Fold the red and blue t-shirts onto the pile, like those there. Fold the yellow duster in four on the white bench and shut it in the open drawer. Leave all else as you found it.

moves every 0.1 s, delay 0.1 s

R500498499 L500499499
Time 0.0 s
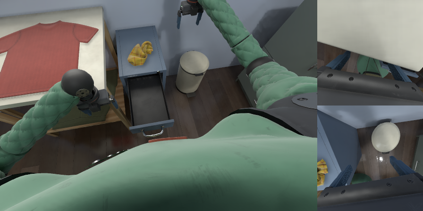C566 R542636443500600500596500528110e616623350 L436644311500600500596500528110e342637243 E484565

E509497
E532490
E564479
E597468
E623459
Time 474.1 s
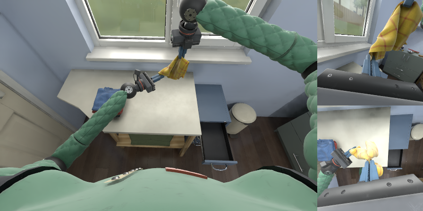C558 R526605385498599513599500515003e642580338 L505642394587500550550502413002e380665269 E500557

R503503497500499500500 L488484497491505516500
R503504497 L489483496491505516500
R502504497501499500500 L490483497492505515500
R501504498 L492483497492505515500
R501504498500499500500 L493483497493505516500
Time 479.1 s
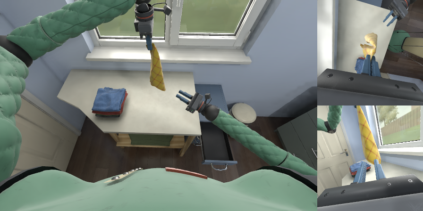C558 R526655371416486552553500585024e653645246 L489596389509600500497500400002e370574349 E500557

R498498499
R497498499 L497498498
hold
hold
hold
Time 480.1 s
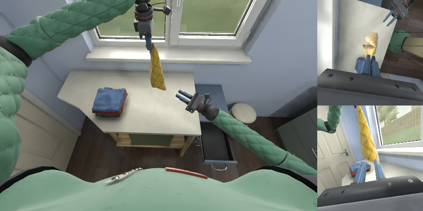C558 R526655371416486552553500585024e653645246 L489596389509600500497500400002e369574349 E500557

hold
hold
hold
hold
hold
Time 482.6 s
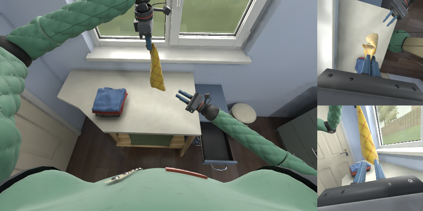C558 R526655371416486552553500585024e653645246 L489596389509600500497500400002e369574349 E500557

hold
hold
hold
hold
hold
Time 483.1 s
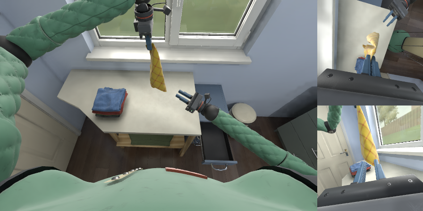C558 R526655371416486552553500585024e653645246 L489596389509600500497500400002e369574349 E500557

hold
hold
hold
hold
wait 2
Re494505501
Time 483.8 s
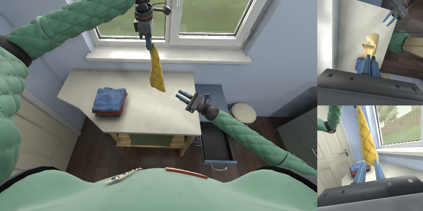C558 R526655371416486552553500585024e653645246 L489596389509600500497500400002e369574349 E500557

Re492508498
Re491509498
L499498499500499500500
R498498498500501500500e493506499 L500498500500495500500
R498498497500502500500 L501499500500491500500
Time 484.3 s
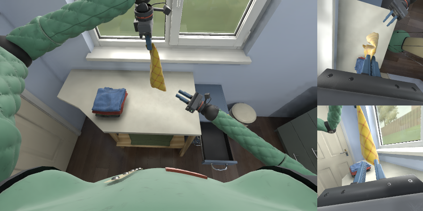C558 R526655371416486552553500585024e650648244 L489596389509600500497500400002e369574349 E500557

R498498497500503500500 L501499501500487500500
R497498497500504500500 L502498502500483500500
R496498496500504500500 L502498502500482500500
R497497497500503500500 L502499501500482500500
R497497498500504500500 L502499502500481499500
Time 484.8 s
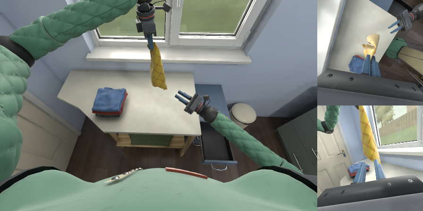C558 R525654369419486557558500582024e647651239 L490596391508600502523500403002e371575350 E500557

R496497497500504500500 L502499502501482500500e503489504
R496498497500504500500 L502499501501482500500e499480504
R496497497500503500500 L503497502500482499500
R496497497500503500500 L502498502500482499500
R496497498500504500500 L502499501500482500500
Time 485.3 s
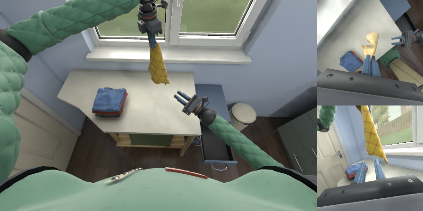C558 R523653369423486562563500578024e643654235 L492596393507600505556500417002e372570352 E500557

R496497498500504500500 L503499501500482500500
R496497498501504500500 L503498501500482500500
R496497499501504500500 L502498501500482500500
R495497499500504500500 L502499501500482500500
R495497498500505500500 L503499501500482500500e508500504
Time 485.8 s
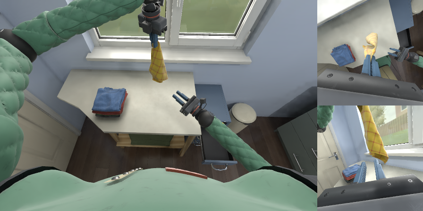C558 R522653368428486568569500573024e638658230 L494596394505600507581500442002e375571353 E500557

R495497499500505500500 L503498501500482500500e506496504
R495496499500505500500 L503498501500481500500e504484505
R495497499500506500500 L503499502500482500500e504483505
R494497499500506500500 L503497502501482500500
R494496499500505500500 L502498501501482500500
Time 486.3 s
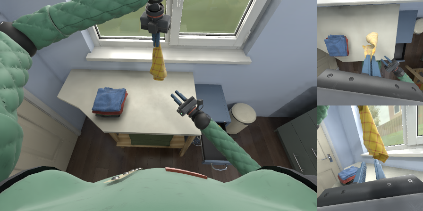C558 R519652368435486575575500566024e629663225 L497596396502600508596500473002e377566355 E500557

R494495499500505500500 L502499501500482500500
R494496499500506500500 L503499501500482499500
R494497499500506500500 L503498501500482499500
R495496499500506500500 L503498501500482500500e507487505
R495496499500506500500 L503499500500482500500e505478505
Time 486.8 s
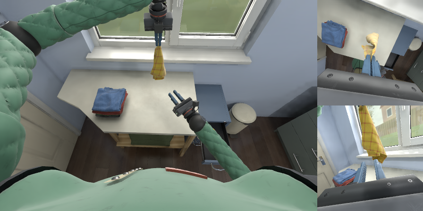C558 R517650368443486581582500557024e619668220 L499596397500600509600500508002e381567357 E500557

R495496499500505500500 L503498500501481500500
R495497499500505500500 L503499500500482500500
R495497499500506500500 L504499500500482500500
R496497499500506500500 L503498500500482500500
R496497499500505500500 L503498500500482500500e508496504
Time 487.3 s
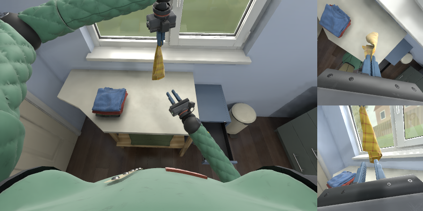C558 R514649369452486587588500548024e606673214 L501596398496600508591500542002e384561359 E500557

R496497499500505500500 L503498500500482500500e505482504
R496497499500505500500 L504498499500482500500e506483504
R497497500500505500500 L504498499500482500500e506494503
R497497500500505500500 L503499499500481500500e508502503
R496497500500505500500 L503498500501481500500
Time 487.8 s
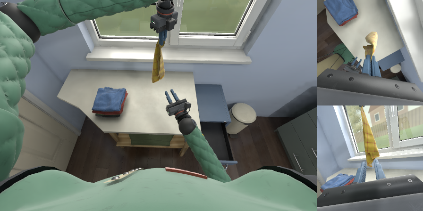C558 R512648369461486591592500540024e593676209 L503596398494600506571500571002e387555361 E500557

R497498500500506500500 L503499500501482500500
R497498501500506500500 L503499500500482500500
R497497501501505500500 L504499499500481500500
R497497501501505500500 L504499499500482500500
R498498500500505500500 L504498499500482500500
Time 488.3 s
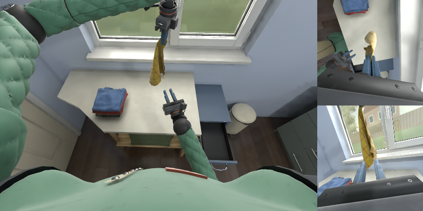C558 R511647370471486595596500529024e573678203 L505596399492600503538500593002e391557362 E500557

R498498500500505500500 L504498499500482500500e504494502
R498497501500505500500 L504499499500482500500e502481502
R498497501500505500500 L503498498500483500500e503483502
R499498500500504500500 L503498498500485500500
R499498500500503500500 L503498499500489500500
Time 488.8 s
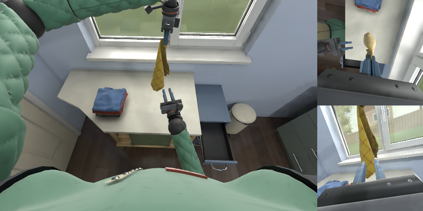C558 R510647371479486597598500521024e560678200 L507596399491600500508500600002e392552363 E500557

R500498500500503500500 L503498499500492500500
hold
hold
hold
hold
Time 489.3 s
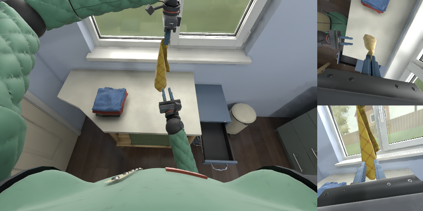C558 R509646371483486598598500517024e553678198 L508596399491600499495500600002e393552363 E500557

L501499499
L501499499
R502499499 L503499499500499500500
hold
R502499499
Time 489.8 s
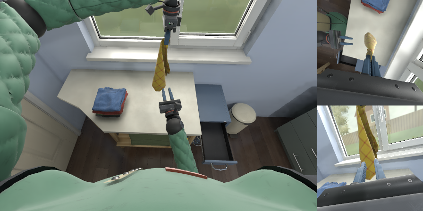C558 R510646371483486598598500517024e553678198 L508596399492600499495501600002e393552363 E500557

hold
hold
hold
hold
hold
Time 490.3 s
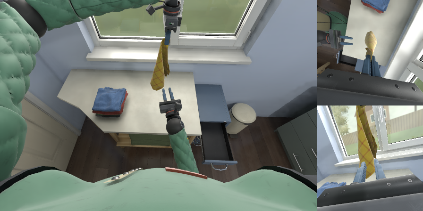C558 R510646371483486598598500517024e553678198 L508596399492600499495501600002e393552363 E500557

hold
hold
hold
hold
hold
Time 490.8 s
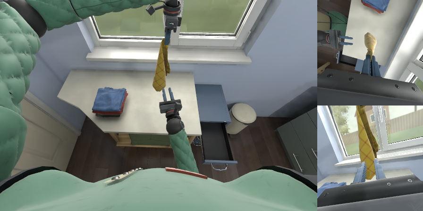C558 R510646371483486598598500517024e553678198 L508596399492600499495501600002e393552363 E500557

hold
hold
hold
hold
hold
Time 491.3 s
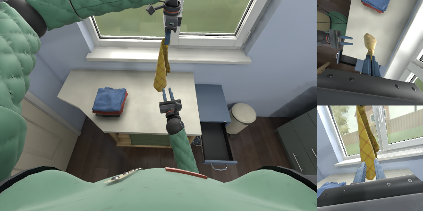C558 R510646371483486598598500517024e553678198 L508596399492600499495501600002e393552363 E500557

hold
hold
hold
hold
hold
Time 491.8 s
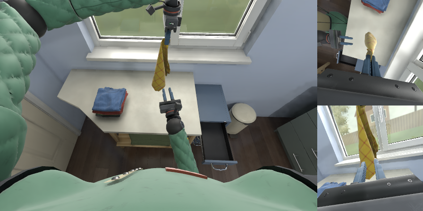C558 R510646371483486598598500517024e554678198 L508596399492600499495501600002e393552363 E500557

hold
hold
hold
hold
hold
